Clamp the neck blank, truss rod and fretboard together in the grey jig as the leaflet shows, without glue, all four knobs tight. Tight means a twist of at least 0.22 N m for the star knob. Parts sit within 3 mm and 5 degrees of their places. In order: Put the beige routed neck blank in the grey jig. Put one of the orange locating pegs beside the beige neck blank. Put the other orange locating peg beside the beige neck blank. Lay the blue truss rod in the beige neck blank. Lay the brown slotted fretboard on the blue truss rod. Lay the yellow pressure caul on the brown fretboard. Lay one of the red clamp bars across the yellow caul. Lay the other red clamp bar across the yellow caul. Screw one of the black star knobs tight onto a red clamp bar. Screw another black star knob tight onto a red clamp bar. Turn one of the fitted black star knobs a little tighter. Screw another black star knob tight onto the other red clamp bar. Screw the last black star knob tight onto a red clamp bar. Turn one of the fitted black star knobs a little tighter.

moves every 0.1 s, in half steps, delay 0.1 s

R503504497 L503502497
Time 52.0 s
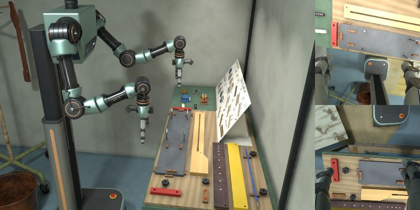C525 R484682551500600500503500600126t500425646i512574647m488574647e409649547 L532662669500600500497500400126t500575645i512426647m488426647e457629674

B501499504
B503496513
L503504497 B505493525
B508489538
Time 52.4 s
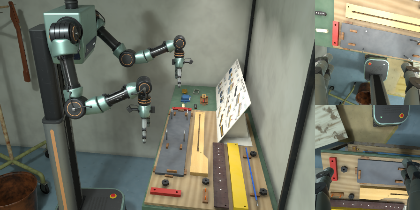C525 R488682553500600500500500600126t500425646i512574647m488574647e413649547 L531662673500600500500500400126t500575645i512426647m488426647e456629676

B511486549
B513485559
B515484567
B516483571
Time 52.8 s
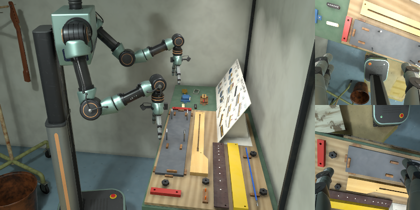C525 R504683565500600500483500599126t500425646i512574647m488574647e431649547 L528662690500600500517500401126t500575645i512426647m488426647e452629681

B517482577
B517482578
B518481580
B517481576
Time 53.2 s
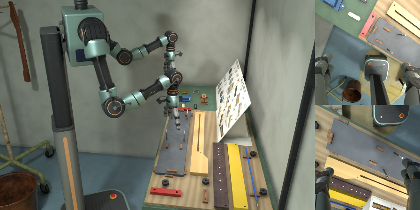C525 R523683587500600500461500592126t500425646i512574647m488574647e455649552 L517663714500600500539500408126t500575645i512426647m488426647e446630688

B516482572
R496500498 B514484564
B512487555
B510489545
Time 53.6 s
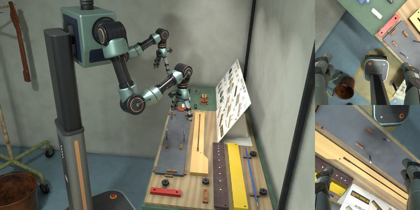C525 R534683607500600500444500583126t500425646i512574647m488574647e474649560 L504662731500600500556500417126t500575645i512426647m488426647e439629692

B507492535
B505495522
B502498509
hold
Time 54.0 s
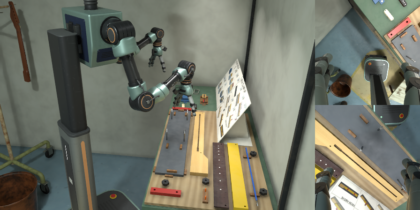C525 R537683616500600500438500579126t500425646i512574647m488574647e480649564 L499663737500600500561500421126t500575645i512426647m488426647e436630693

hold
hold
hold
hold
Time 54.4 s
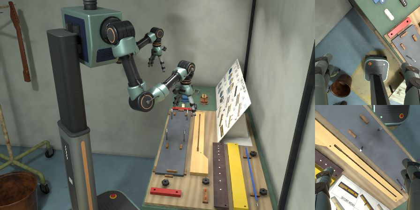C525 R537682615500600500438500579126t500425646i512574647m488574647e481649564 L498662737500600500561500421126t500575645i512426647m488426647e436629693

R496510511500520500500t500508500i500492500m500492500
R494522525500544500500t500512500i500488500m500488500
R493534536500570500500t500511500i500489500m500489500
R496542542500588500500t500508499i500490499m500490499
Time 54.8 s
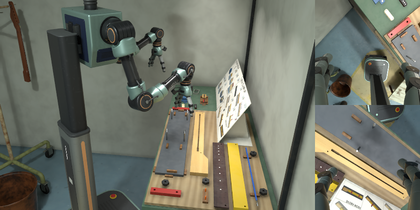C525 R537687620500600500464500593109t500436646i512562647m488562647e478650570 L499662737500600500561500421126t500575645i512426647m488426647e437629693

R499548537500600500500t500507500i500489500m500489500
R504550527500604497500t500506500i500489500m500489500
R513550516500604497500t500506500i500489500m500489500
R518550503502606499500t500507500i500496500m500496500
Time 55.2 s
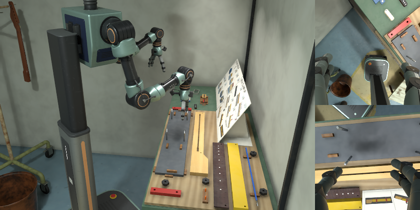C525 R538697626500600500536500593088t500444646i512549647m488549647e476651578 L498662737500600500561500421126t500575645i512426647m488426647e436630693

R528550490502606499500t500508500i500496500m500496500
R538550477500606500500i500500499m500500499
R551550464500604500500i500493500m500493500
R560552457502604499500t500500499i500498500m500498500
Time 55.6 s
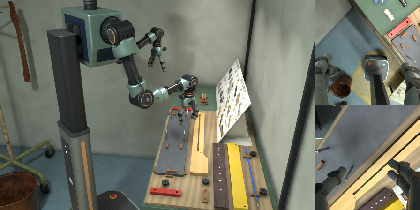C525 R544706624500600499586501551078t500451646i512547646m488547646e480650576 L498662737500600500561500421126t500575645i512426647m488426647e436630693

R560554454502590499500t500501500i500498500m500498500
R554554456502574499500t500512499i500491499m500491499
R538552467500548497500t500502500i500501500m500501500
R519544479499526498500
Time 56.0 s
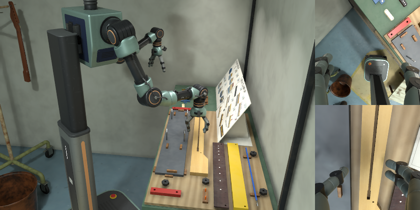C525 R557717614500600500600500491066t500457645i512540646m488540646e490646572 L499662737500600500561500421126t500575645i512426647m488426647e436630693

R505524493t500496500
R499508498502502499500
hold
hold
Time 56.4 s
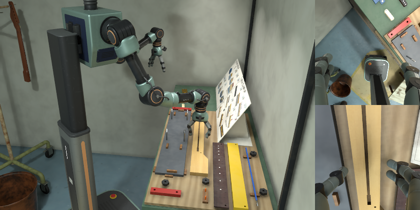C525 R558722613500600500599500485073t500454645i512544647m488544647e492646572 L498662737500600500561500421126t500575645i512426647m488426647e436630693

hold
hold
R497502500
hold
R497502500
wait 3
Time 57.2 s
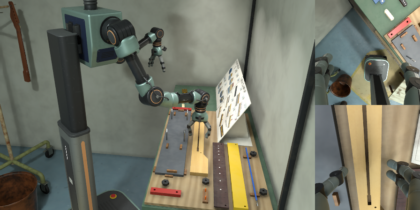C525 R558722613500600500599500485073t500454645i512544647m488544647e492646572 L499662737500600500561500421126t500575645i512426647m488426647e436630693

R497520500
R499540498
R499542498
R498532501
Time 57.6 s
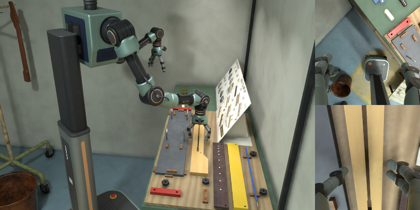C525 R558727613500600500599500485073t500454645i512545647m488545647e492645574 L498662737500600500561500421126t500575645i512426647m488426647e436630693

R497518500
hold
hold
hold
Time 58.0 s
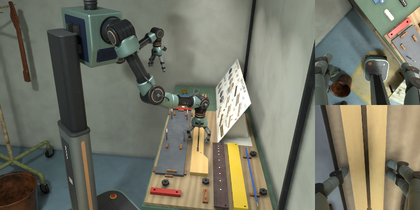C525 R558730613500600500599500485073t500454645i512545647m488545647e493645575 L499662737500600500561500421126t500575645i512426647m488426647e436630693

Rt500505500i500496500m500496500
Ri500495500m500495500
Rt500505500i500495500m500495500
Rt500505500i500495500m500495500
Rt500505500i500495500m500495500
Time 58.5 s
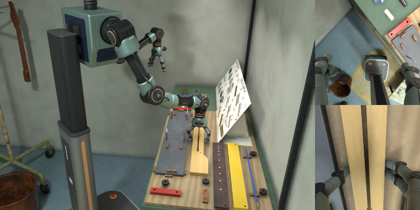C525 R558730613500600500599500485065t500458645i512540647m488540647e493645575 L499662737500600500561500421126t500575645i512426647m488426647e436630693

Rt500505500i500495500m500495500
Rt500501500i500499500m500499500
Rt500511498i500492499m500492499
Rt500523495i500483497m500483497
Rt500532490i500476494m500476494
R497498500
R500486500t500532490i500475494m500475494
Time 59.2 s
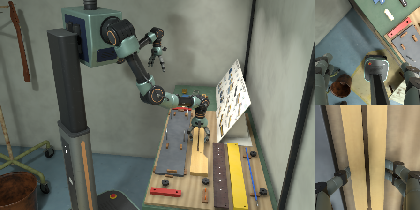C525 R558730613500600500599500485056t500463645i512536646m488536646e493645575 L499662737500600500561500421126t500575645i512426647m488426647e436630693

R500472500
R500460500
R497454500
R498466501
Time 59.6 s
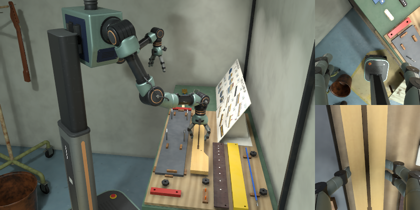C525 R558725613500600500599500485055t500464645i512536646m488536646e492646573 L499662737500600500561500421126t500575645i512426647m488426647e436630693

hold
hold
hold
R493474501
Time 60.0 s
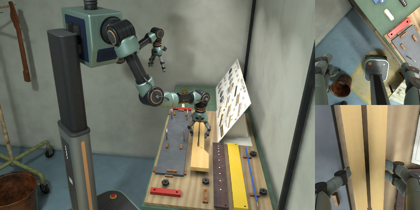C525 R559722613500600500599500485055t500464645i512536646m488536646e492646572 L499662737500600500561500421126t500575645i512426647m488426647e436630693

R483450501
R473422501499500498500
R461412503
R444422510
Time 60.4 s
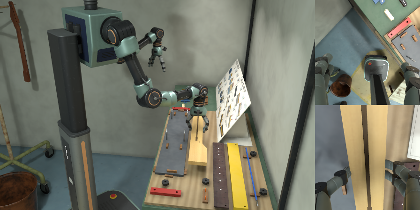C525 R554708613501600500599499485055t500464645i512536646m488536646e488647567 L499662737500600500561500421126t500575645i512426647m488426647e436630693

R423444513
R406474514
R397492516
R408516513
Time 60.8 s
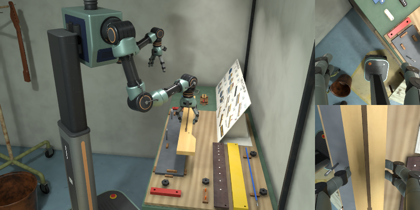C525 R538701616501600500599499485055t500464645i512536646m488536646e478650566 L499662737500600500561500421126t500575645i512426647m488426647e436630693

R434536510
R461566506
R484584503
R494580499
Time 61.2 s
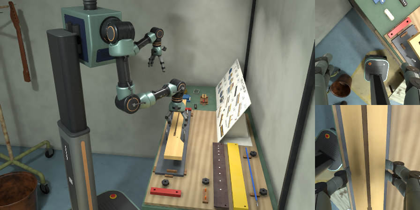C525 R526711618500600500599500485055t500464645i512536646m488536646e464652568 L498662737500600500561500421126t500575645i512426647m488426647e437629693

R497560500
R497528500
hold
hold
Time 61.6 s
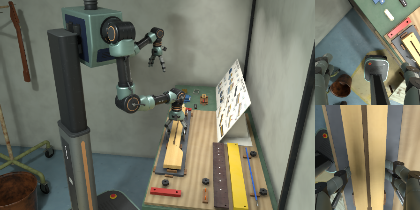C525 R526722618500600500599500485055t500464645i512536646m488536646e463652570 L499662737500600500561500421126t500575645i512426647m488426647e437629693

hold
R500506500
R500516500497500500500
R498520501
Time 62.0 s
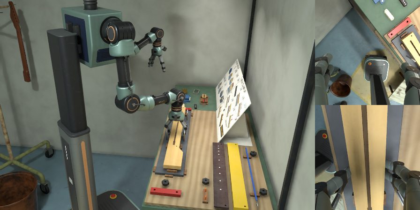C525 R526724618500600499599500485055t500464645i512536646m488536646e464652570 L499662737500600500561500421126t500575645i512426647m488426647e437629693

R497516500
hold
R499500498
hold
hold
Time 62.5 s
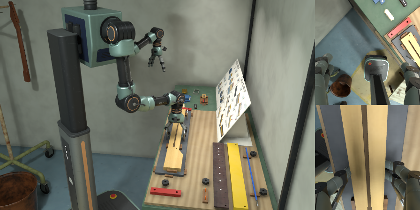C525 R526726618500600499599500485055t500464645i512536646m488536646e464652571 L498662737500600500561500421126t500575645i512426647m488426647e437629693

R499502498t500516497i500487498m500487498
Rt500501500i500499500m500499500
Rt500499500i500501500m500501500
R497502500t500498500i500503500m500503500
Rt500497500i500504500m500504500
Rt500493500i500508500m500508500
Rt500493500i500506500m500506500
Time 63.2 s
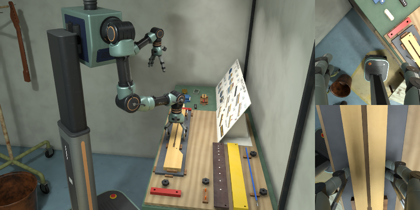C525 R526726618500600499599499485063t500459645i512540647m488540647e464652571 L499662737500600500561500421126t500575645i512426647m488426647e437629693

Rt500496500
Ri500501500m500501500
hold
R499494498
R499482498
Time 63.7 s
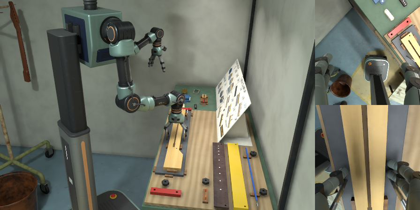C525 R526726618500600499599500485073t500454645i512545647m488545647e464652571 L499662737500600500561500421126t500575645i512426647m488426647e437629693

R499462498
R499444498
R499430498503500500500
R497424500
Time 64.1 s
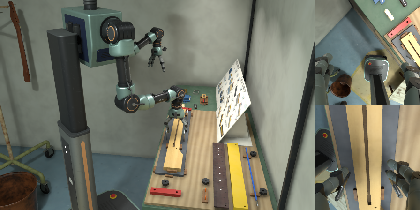C525 R526717618501600499599499485073t500454645i512545647m488545647e463652570 L498662737500600500561500421126t500575645i512426647m488426647e437629693

R497430500
R500446500
R500466500
hold
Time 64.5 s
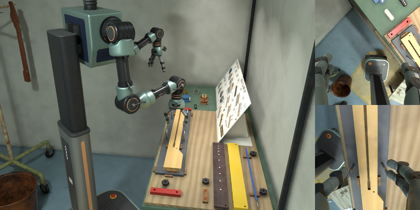C525 R526703618500600500599500485073t500454645i512545647m488545647e464652568 L498662737500600500561500421126t500575645i512426647m488426647e437629693

hold
hold
R504502476t500509500i500491500m500492500
R509504451499500498500t500512500i500488500m500488500
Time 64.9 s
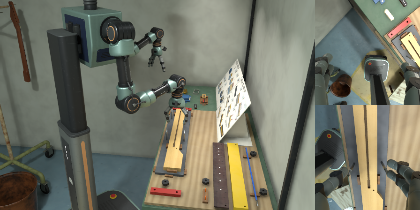C525 R526703616500600500599500485070t500456645i512543647m488543647e465652566 L498662737500600500561500421126t500575645i512426647m488426647e437629693

R517508422497500497500t500512500i500488500m500488500
R520512401497500497500t500512500i500488500m500488500
R523514392497500497500t500512500i500488500m500488500
R524516390496500495500t500512500i500488500m500488500
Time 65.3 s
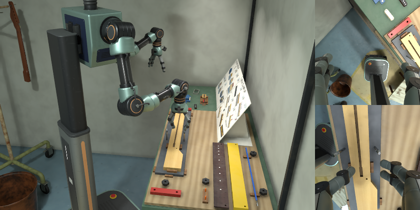C525 R530704600502600498599498485043t500470645i512530647m488530647e469648551 L498662737500600500561500421126t500575645i512426647m488426647e437629693

R524518393496500495500t500512500i500488500m500488500
R523518394495500494500t500503499i500498499m500497499
R523516394495500494500t500512496i500490497m500490497
R523518392495500494500t500502500i500498500m500497500
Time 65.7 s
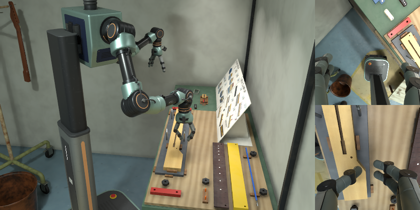C525 R536708578506600495599494485021t500481645i512519646m488519646e477636528 L499662737500600500561500421126t500575645i512426647m488426647e437629693

R522518390495500494500t500510497i500492498m500492498
R521518393495500494500t500498502i500500501m500500501
R521516393495500494500t500503499i500497499m500497499
R523516394495500494500t500511495i500491497m500491497
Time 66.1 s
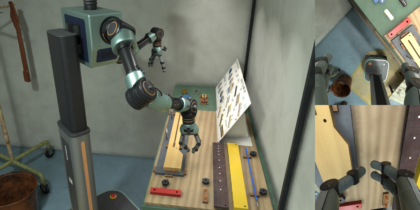C525 R541711554510599491598489486009t500487644i512514645m488514645e484618512 L499662737500600500561500421126t500575645i512426647m488426647e437629693

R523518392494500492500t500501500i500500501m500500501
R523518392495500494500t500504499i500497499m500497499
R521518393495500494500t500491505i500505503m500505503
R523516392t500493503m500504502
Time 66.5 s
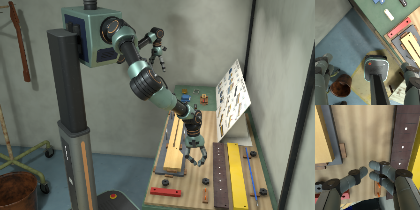C525 R548715529515598487598484486002t500491643i512511645m488510645e490604506 L499662737500600500561500421126t500575645i512426647m488426647e437629693

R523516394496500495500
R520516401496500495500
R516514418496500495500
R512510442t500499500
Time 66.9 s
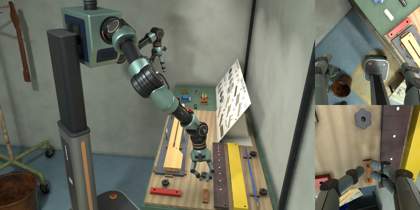C525 R552719508517597485597481486012t500485645i512514647m488514647e490603506 L499662737500600500561500421126t500575645i512426647m488426647e437629693

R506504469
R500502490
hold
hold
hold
